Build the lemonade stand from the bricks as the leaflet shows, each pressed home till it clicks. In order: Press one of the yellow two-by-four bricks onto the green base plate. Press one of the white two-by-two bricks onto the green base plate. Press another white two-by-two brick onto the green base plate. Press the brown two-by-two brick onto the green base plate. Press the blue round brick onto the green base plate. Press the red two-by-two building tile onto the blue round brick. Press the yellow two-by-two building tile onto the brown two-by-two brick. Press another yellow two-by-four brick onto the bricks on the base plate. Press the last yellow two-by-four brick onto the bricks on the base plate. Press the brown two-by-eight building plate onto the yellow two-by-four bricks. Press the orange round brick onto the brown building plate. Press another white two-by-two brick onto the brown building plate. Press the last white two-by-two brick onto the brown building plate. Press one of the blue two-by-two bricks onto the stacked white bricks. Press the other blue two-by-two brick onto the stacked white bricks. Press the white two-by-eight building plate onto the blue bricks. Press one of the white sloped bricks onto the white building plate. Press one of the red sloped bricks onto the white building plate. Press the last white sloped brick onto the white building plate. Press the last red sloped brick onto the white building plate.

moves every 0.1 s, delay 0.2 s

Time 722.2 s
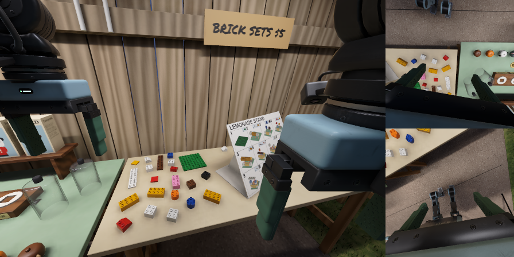C522 R531539270499600500600501500110e604509265 L437532301500600500400500500110e380507257 E500522

hold
R500498500e499503504 L500498500e500502503
R500494500e496507510 L500493499e500506508
R500488500e493506513 L500488500e501504511
R500483500e492502513 L500483500e502497508
R500478499501500500500e491498512 L500477499e503487503
R500475499e490494510 L500474499501500500500e503481500
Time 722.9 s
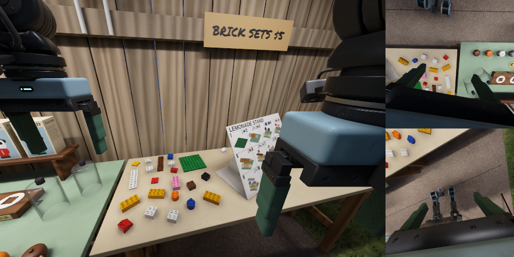C522 R531538271499600500600501500110e603513269 L437532301500600500400500499110e381511261 E500522

R500475500e492489506 L500475500e503478498
R500479500e496485502 L500479500e502479497
R500480500e498482499 L500480500e502480498
R500479500e500479497 L500479500e502479498
R500479500e500478496 L500478500e502478497
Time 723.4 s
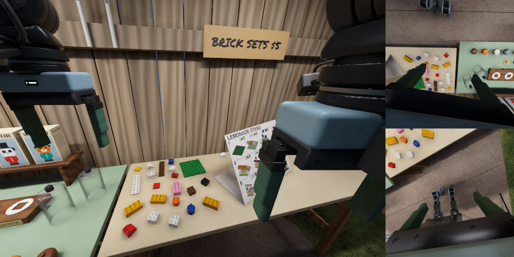C522 R531536274499600501600501500110e599521276 L437530304501600501400501499110e382513264 E500522

R500480499e500480496 L500480499e501479497
R500480499e500480496 L500481499e501480498
R500479500e500479496 L500479500e502479498
R500478500e500477495 L500477500e502477497
R500478500e500477495 L500478500e502477497
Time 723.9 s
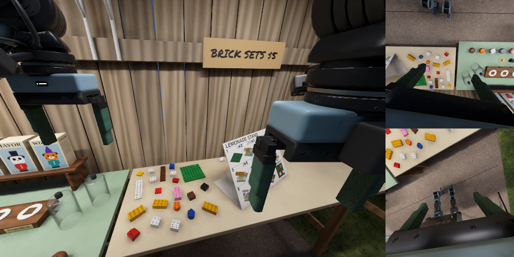C522 R531537277499600501600501500110e598521278 L437530308501600501400501499110e383514267 E500522

R500477500e500477494 L500477500501500500500e502477496
R500479500e500479494 L501479500e502479497
R500480500e500480494 L501480500e503480497
R500483501e500482494 L500483501e503482497
R500488501e500488496 L499489501499500500500e501487498
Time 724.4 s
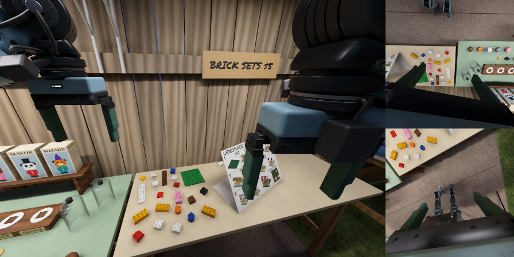C522 R531538283499600501600501501110e599523281 L437532313501600502400501499110e384515271 E500522

R500494501e502490495 L500495502e501488498
R500499502499500500500 L500500502499500500500
hold
L500501501
hold
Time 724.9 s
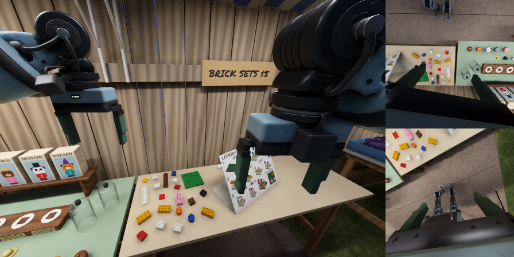C522 R531544289499600500600501500110e599525284 L437538320500600500400500499110e385517275 E500522

hold
E502503
E514521
E534552
E554582
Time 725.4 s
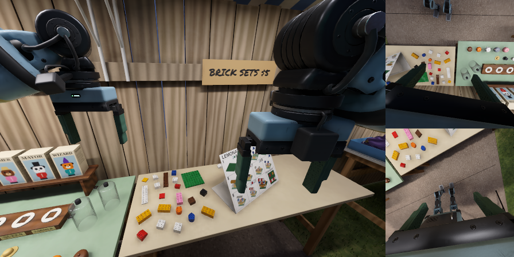C522 R531543289499600500600501500110e599525283 L437537320500600500400500500110e385517276 E500522

E565599
E562594
E546568
hold
hold
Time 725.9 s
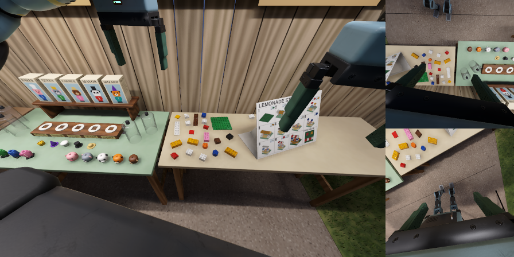C545 R546533282499600500597501475110e611515259 L463527336501600500403500525110e402507306 E515545

hold
hold
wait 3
B503499500
B510495500
B520489500
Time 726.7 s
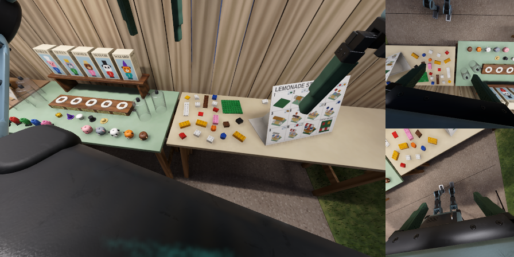C552 R551530279499600500594501466110e613513250 L473524340501600500406500534110e409505316 E520552

B530483500
B539479500
B546475500
B552473501
B555471501
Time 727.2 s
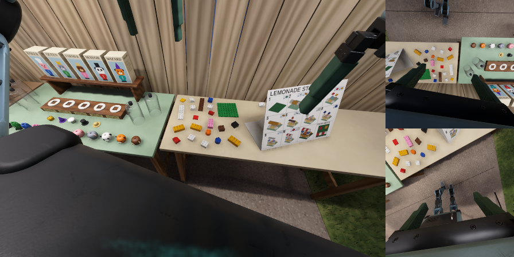C552 R551530279500600500594500466110e613513251 L473524340501600500406501534110e410505316 E520552

B557470500
B557469500
B556470500
B552472500
B547475500
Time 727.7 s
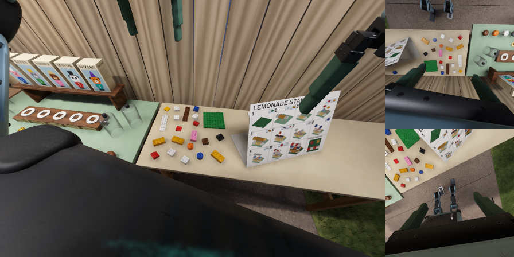C552 R551530279500600500594501466110e613513250 L473524340501600500406500534110e409505316 E520552

B540479501
B532483501
B522488500
B512493500
L497499497
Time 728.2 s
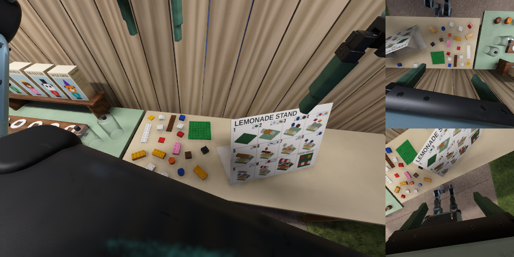C552 R551531279499600500594501466110e613512250 L473524340500600500406500534110e409504315 E520552

hold
hold
hold
hold
hold
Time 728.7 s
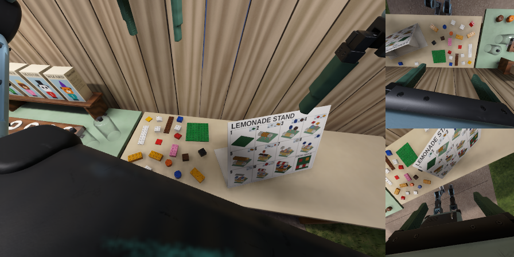C552 R551530279500600500594501466110e614513251 L473524340501600500406501534110e410505316 E520552

hold
hold
L500512503500500500460e495500498
L501526506500501500460e492497496
L500538508500501500460e489498495
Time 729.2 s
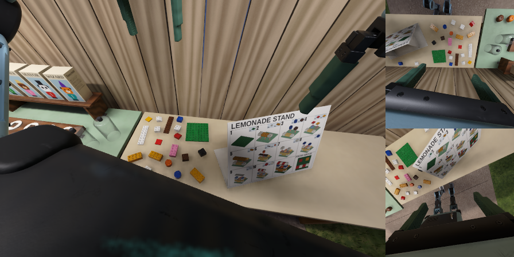C552 R551530279499600500594501466110e613513251 L473524340501600500406500534110e409505316 E520552

L499545510500500500461e489505498
L499552511e492515504
L500552512500501499500e495519507
L501552512
L500553512
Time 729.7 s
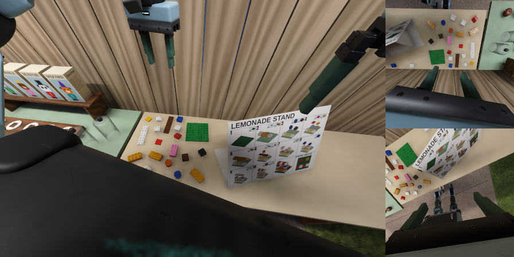C552 R551530279499600500594501466110e613513251 L473545344500600500406500534050e404507315 E520552

L500553511500501500500
L500552511
L500551512
L500552512
L501552512500501500500
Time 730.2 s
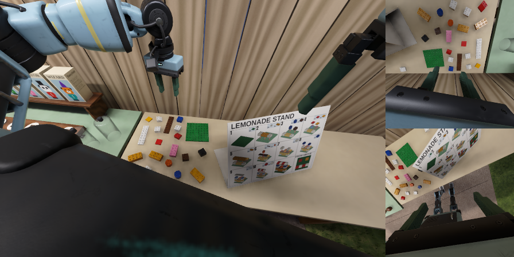C552 R551531279499600500594501466110e613513251 L473575351500600500407500536050e403521319 E520552

L501551512
L500553511
L500552511e509522505
L501552512e511521505
L501551512500501500500e513523505
